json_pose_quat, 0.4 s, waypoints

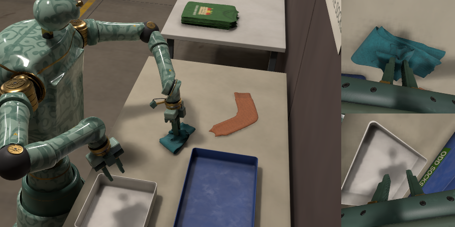R 373 -241 146, 30 15 -94, 65 69 32, 36. L 512 179 41, 16 -4 -99, 17 98 -1, 16. Base. Camera 737 -1333 1200, -14 81 -57, 98 19 4
{"right": {"position": [0.373, -0.241, 0.146], "rotation": [0.113, 0.374, 0.912, 0.128], "gripper": 0.036}, "left": {"position": [0.512, 0.179, 0.041], "rotation": [0.082, 0.086, 0.993, -0.012], "gripper": 0.016}, "base": [0.000, 0.000, 0.000]}

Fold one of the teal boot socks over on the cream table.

{"left": {"position": [0.511, 0.179, 0.072], "rotation": [0.083, 0.085, 0.993, -0.016], "gripper": 0.028}}
